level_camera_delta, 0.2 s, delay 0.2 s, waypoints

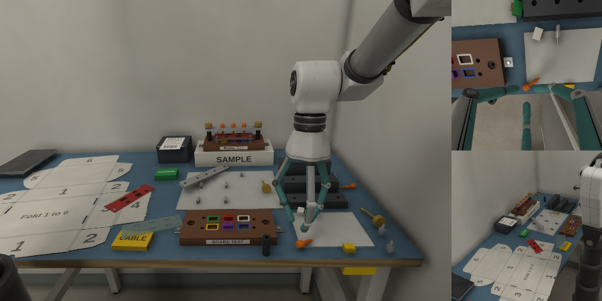R 152 370 442, -2 99 -13, 82 -6 -57, 31, tips 0 -22 199, 19 11 199, -19 11 200. Base. Camera 435, -2 41 91, 100 4 0

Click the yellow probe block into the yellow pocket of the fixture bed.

R562503485502500499499t500501501i500500500m500500500 B500500500
